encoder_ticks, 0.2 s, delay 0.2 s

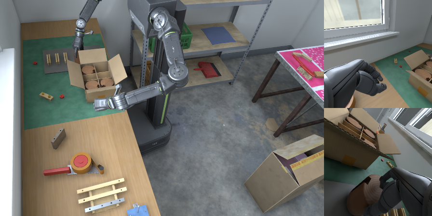R joints 26 68 -72 86 116 -20 -69, 396 -340 120, 0 0 -100, 64 77 1, 54, tips 13 -3 104, 17 35 53, 2 91 106, -9 32 50, -18 32 45. L joints 33 73 -54 89 125 -43 -23, 474 321 302, -19 -54 -82, -94 34 0, 7, tips 17 -29 105, 18 -49 105, 3 -49 105, -11 -50 102, -23 -57 92. Torso joints 925. Base. Camera 730 1180 1336, -39 -52 -76, -87 48 12
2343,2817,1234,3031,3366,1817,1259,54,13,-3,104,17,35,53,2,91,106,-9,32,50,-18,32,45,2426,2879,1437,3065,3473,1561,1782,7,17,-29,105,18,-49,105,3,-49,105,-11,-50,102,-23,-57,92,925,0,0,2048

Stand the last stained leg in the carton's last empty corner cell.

2355,2831,1225,3050,3350,1817,1285,38,13,18,104,17,35,54,3,75,108,-8,31,50,-17,31,46,2426,2879,1437,3065,3473,1561,1781,8,17,-29,105,18,-49,105,3,-49,105,-11,-50,102,-23,-57,92,925,0,0,2048
